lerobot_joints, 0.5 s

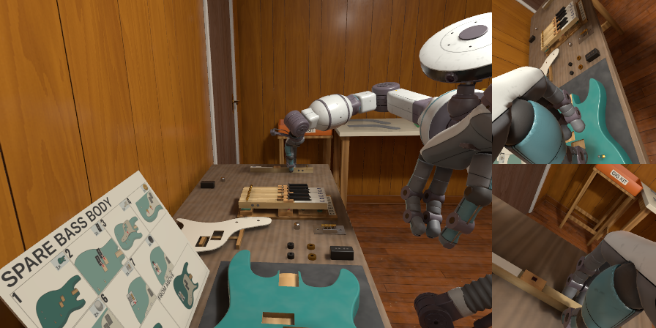R joints -26 105 54 111 62 -99 121, 654 -570 27, 1 0 -100, 5 -100 0, 11, tips 22 41 153, 33 73 155, 9 72 155. L joints -38 67 113 130 121 -89 -49, 382 498 264, 24 24 -94, -40 91 13, 20, tips 21 -38 153, 34 -78 154, 9 -78 155. Torso joints 271. Base. Camera 551 972 490, 19 -94 -28, -98 -19 -4
{"right_j1.pos": -25.8, "right_j2.pos": 104.8, "right_j3.pos": 54.4, "right_j4.pos": 111.4, "right_j5.pos": 61.5, "right_j6.pos": -98.6, "right_j7.pos": 121.4, "right_grip.pos": 9, "right_thumb_x.pos": 21.8, "right_thumb_y.pos": 41.5, "right_thumb_z.pos": 153.1, "right_index_x.pos": 33.3, "right_index_y.pos": 72.8, "right_index_z.pos": 154.6, "right_middle_x.pos": 9.2, "right_middle_y.pos": 72.4, "right_middle_z.pos": 154.7, "left_j1.pos": -38.3, "left_j2.pos": 67.2, "left_j3.pos": 113.4, "left_j4.pos": 130.1, "left_j5.pos": 120.8, "left_j6.pos": -89.1, "left_j7.pos": -48.9, "left_grip.pos": 16, "left_thumb_x.pos": 21.3, "left_thumb_y.pos": -37.9, "left_thumb_z.pos": 153.5, "left_index_x.pos": 34.1, "left_index_y.pos": -77.5, "left_index_z.pos": 154.3, "left_middle_x.pos": 9.0, "left_middle_y.pos": -78.2, "left_middle_z.pos": 155.0, "t1.pos": 270.6, "forward.pos": 0.0, "left.pos": 0.0, "turn_left.pos": 0.0}

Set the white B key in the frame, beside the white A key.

{"right_j1.pos": -25.9, "right_j2.pos": 104.8, "right_j3.pos": 54.4, "right_j4.pos": 111.4, "right_j5.pos": 61.5, "right_j6.pos": -98.6, "right_j7.pos": 121.4, "right_grip.pos": 0, "right_thumb_x.pos": 22.8, "right_thumb_y.pos": 56.4, "right_thumb_z.pos": 148.6, "right_index_x.pos": 32.7, "right_index_y.pos": 65.3, "right_index_z.pos": 152.7, "right_middle_x.pos": 8.2, "right_middle_y.pos": 64.5, "right_middle_z.pos": 151.8, "left_j1.pos": -38.3, "left_j2.pos": 67.2, "left_j3.pos": 113.4, "left_j4.pos": 130.1, "left_j5.pos": 120.8, "left_j6.pos": -89.1, "left_j7.pos": -48.9, "left_grip.pos": 17, "left_thumb_x.pos": 21.3, "left_thumb_y.pos": -38.0, "left_thumb_z.pos": 153.5, "left_index_x.pos": 34.3, "left_index_y.pos": -77.3, "left_index_z.pos": 154.4, "left_middle_x.pos": 9.0, "left_middle_y.pos": -78.2, "left_middle_z.pos": 154.9, "t1.pos": 270.6, "forward.pos": 0.0, "left.pos": 0.1, "turn_left.pos": 0.0}
